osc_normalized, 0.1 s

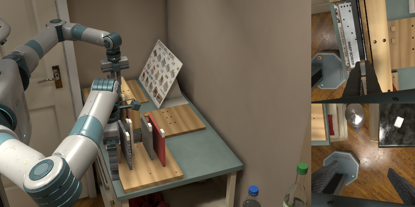R 439 -282 379, 0 0 -100, 0 -100 0, 128. L 487 433 256, 0 1 -100, 99 16 0, 11. Base. Camera 454 -1241 1146, 11 85 -51, 99 -15 -4

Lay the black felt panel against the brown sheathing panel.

[0.000, 0.000, 0.000, 0.000, 0.000, 0.000, -1.00, 0.001, -0.001, -0.043, -0.003, 0.006, -0.001, 1.00, 0.000, 0.000, 0.000]
